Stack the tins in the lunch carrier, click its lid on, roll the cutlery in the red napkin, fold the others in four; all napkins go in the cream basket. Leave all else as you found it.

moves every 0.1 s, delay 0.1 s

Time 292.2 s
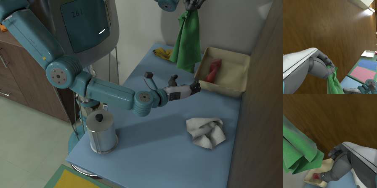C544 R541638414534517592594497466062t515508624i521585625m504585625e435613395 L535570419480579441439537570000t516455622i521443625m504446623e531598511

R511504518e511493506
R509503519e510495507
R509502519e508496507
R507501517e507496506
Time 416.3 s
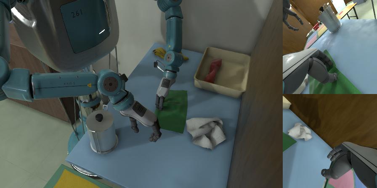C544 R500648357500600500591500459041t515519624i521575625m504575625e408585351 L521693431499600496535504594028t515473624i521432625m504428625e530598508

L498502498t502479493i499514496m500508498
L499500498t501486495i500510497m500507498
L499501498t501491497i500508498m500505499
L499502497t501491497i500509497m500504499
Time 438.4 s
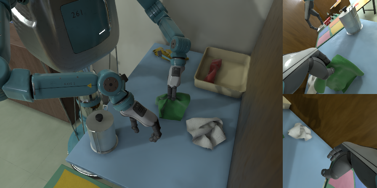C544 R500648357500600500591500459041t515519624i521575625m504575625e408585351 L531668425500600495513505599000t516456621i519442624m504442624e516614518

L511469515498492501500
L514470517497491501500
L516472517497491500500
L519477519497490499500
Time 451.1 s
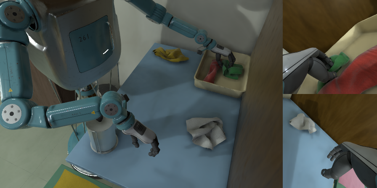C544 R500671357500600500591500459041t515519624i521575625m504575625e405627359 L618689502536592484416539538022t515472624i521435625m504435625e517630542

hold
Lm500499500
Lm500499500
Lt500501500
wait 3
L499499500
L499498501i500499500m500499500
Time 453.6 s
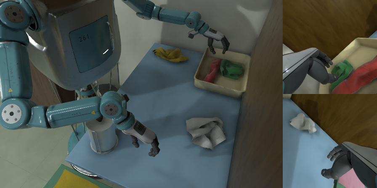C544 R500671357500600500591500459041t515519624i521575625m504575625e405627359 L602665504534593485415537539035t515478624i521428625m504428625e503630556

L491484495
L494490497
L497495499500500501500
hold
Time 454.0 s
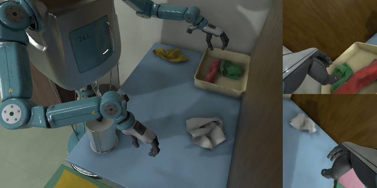C544 R500671357500600500591500459041t515519624i521575625m504575625e405627359 L598658502532594486415535539041t515482624i521425625m504425625e502629558

hold
hold
R500498500 L501498500
R500491500e500498507 L501491500e500492500
R500482500499500500500e500493512 L500483500e499484500
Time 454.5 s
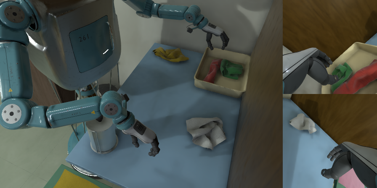C544 R500670357500600500591500459041t515519624i521575625m504575625e405627359 L598658502531594486414534539041t515482624i521425625m504425625e503629558

R500476500e501487512 L499476500e499479500
R499473500e501485510 L499473500e500478500
R500476500e501484509 L500475499e501478500
R500479500e501483508 L501478500e500479500
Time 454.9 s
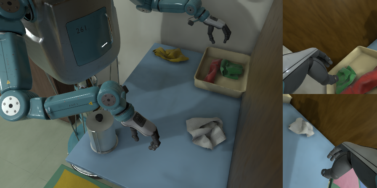C544 R500659357500600499591499459041t515519624i521575625m504575625e406623364 L598647502531594486414534539041t515482624i521425625m504425625e503621558

R500481500e501483507 L500481500e499480499
R500480500e501483508 L500481500e499480499
R500481500e501484509 L500482500e499480499
R500487500e501486510 L500487500e498482498
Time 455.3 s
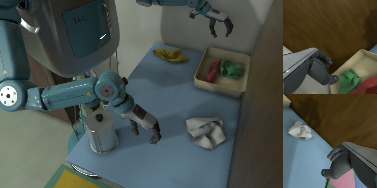C544 R500649357500600499591500459041t515519624i521575625m504575625e406614368 L598637502531594486414534539041t515482624i521425625m504425625e503610558

Re501495508 L500495500
hold
hold
R500498499500500500500
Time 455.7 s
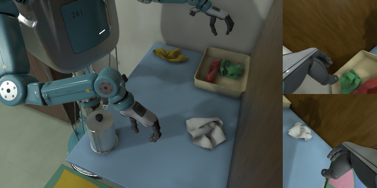C544 R500649357500600499591500459041t515519624i521575625m504575625e406612370 L598636502531594486414534539041t515482624i521425625m504425625e502607557

hold
L499499500
L496501501
L491504504500498501500t500502500i500498500m500497500
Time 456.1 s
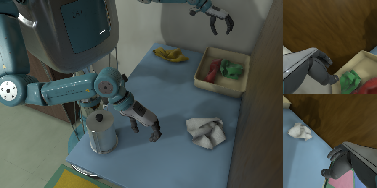C544 R500648357500600499591500459041t515519624i521575625m504575625e406612370 L598636502531594486414534539041t515482624i521425625m504425625e502607557

L482508508501495502500i500497500
L474511510501493503500i500498500
R500500500 L467514512501492504500t500504500i500496500m500496500
L463516514501491505500t500503500i500498500m500498500
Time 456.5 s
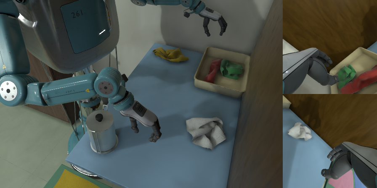C544 R500648357500600499591500459041t515519624i521575625m504575625e406612370 L587641506528595490410530531047t515484624i521422625m504422625e492612559

L461517516501490505500t500506500i500495500m500495500
L461517516501490505500t501502500i500498500m500499500
L461517515501491505500t501506500i500494500m500495500
L461517515501491505500t500502500i500498500m500498500
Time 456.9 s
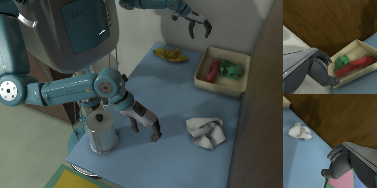C544 R500648357500600499591500459041t515519624i521575625m504575625e406612370 L570648513523597494404523518055t515488624i521418626m504418625e475617559

L461517515501490505500t500506500i500494500m500494500
L462517515502490504500t500502500i500498500m500498500
L466515513502491504500t500506500i500493500m500493500
L471513511501493504500t500505500
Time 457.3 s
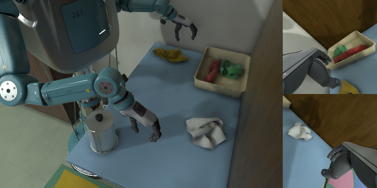C544 R500648357500600499591500459041t515519624i521575625m504575625e406612370 L555654519518598499402518506064t515492624i521414626m504414625e461619557

L479510508500495503500i500496500
L487506505500497502500
L494503503
hold
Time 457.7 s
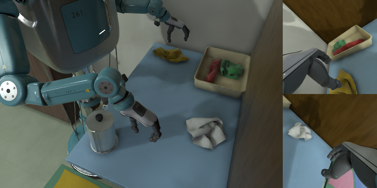C544 R500648357500600499591500459041t515519624i521575625m504575625e406612370 L547658522514599500401514499073t515497624i521409626m504409625e451618555

hold
hold
L499502503
L498505507500501501500t500497500i500502500m501503500
L496510514500503502500t500495500i500504500m501505500
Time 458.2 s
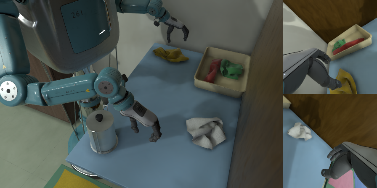C544 R500648357500600499591500459041t515519624i521575625m504575625e406612370 L547659524514599500401514500072t515497624i521410626m504409625e450617556

L495515521500504503500t500495500i500507500m500507500
L494519526501505503500t500495500i500504500m500505500
L493521529501505503500t500493500i500506500m500507500
L492521531500506504500t500489500i500509500
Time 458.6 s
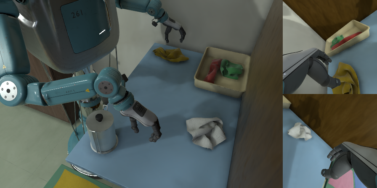C544 R500648357500600499591500459041t515519624i521575625m504575625e406612370 L544667534509600500401509507059t515490624i521416626m504417625e449610564

L492522531500506504500t500489500i500511500m500507500
L493522529500505504500t500490500i500512500m500510500
L493521526500505503500t500498500i500502500m500502500
L495519521501504502500t501489498i500507498m500505499
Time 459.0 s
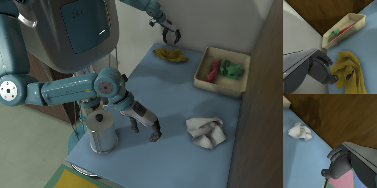C544 R500648357500600499591500459041t515519624i521575625m504575625e406612370 L541675545504600499401504514038t515479624i521428626m504425625e451603571

L497519515501503502500t500498500i500504500m500504500
L499518509t500497500i500504500
L501517504t499500501m500504501
L501516502t500492498i500505499m500503499
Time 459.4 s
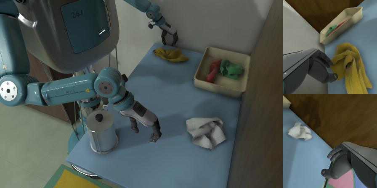C544 R500648357500600499591500459041t515519624i521575625m504575625e406612370 L540684551502600500402502518030t515476624i521432625m504430625e455600574

L501515502t500499500i501500500m500502500
L503513501i500499500
L505511501
L506507500
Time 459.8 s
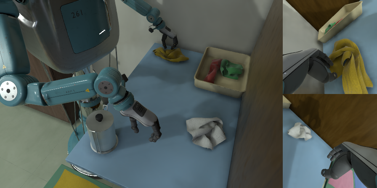C544 R500648357500600499591500459041t515519624i521575625m504575625e406612370 L541689552502600500402502518026t515473624i521432625m504432625e457602573

L507504499
L507502498
L506502499
L504501499
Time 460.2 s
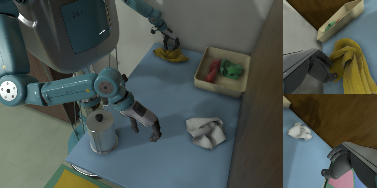C544 R500648357500600499591500459041t515519624i521575625m504575625e406612370 L544691551502600500402502518028t515474624i521432625m504432625e460604572

L503500499
hold
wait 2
L500501500
L500502500
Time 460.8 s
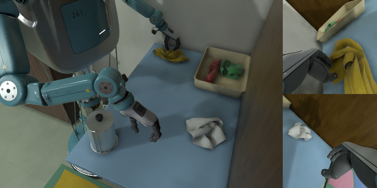C544 R500648357500600499591500459041t515519624i521575625m504575625e406612370 L545691551502600500402502518028t515474624i521432625m504432625e461605572

L500503500
L500504500
L500504500
L500503500
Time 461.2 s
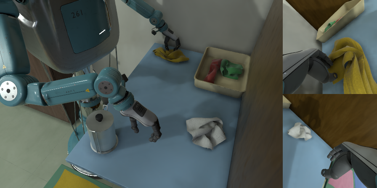C544 R500648357500600499591500459041t515519624i521575625m504575625e406612370 L545692551502600500402502518028t515474624i521432625m504432625e462605571

L500503500
L500504500
L500500500
hold
hold
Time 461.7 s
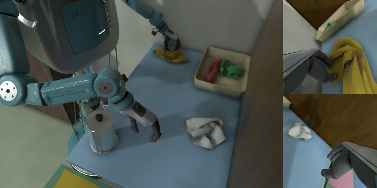C544 R500648357500600499591500459041t515519624i521575625m504575625e406612370 L545692551502600500402502518028t515475624i521432625m504432625e462605571

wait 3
L500501500
L499502500
L499503500
hold
hold
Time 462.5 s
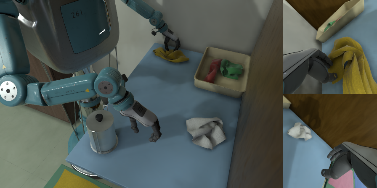C544 R500648357500600499591500459041t515519624i521575625m504575625e406612370 L545693551502600500402502518028t515474624i521432625m504432625e462605571

hold
Lt500499500m500501500
L500503500t501491498i500506499m500504499
L501503500t502481495i500512497m500507498
Lt503472491i499517495m500509497
L502502500t502478492i499514495m500508497
L501502500i500509497m500506498
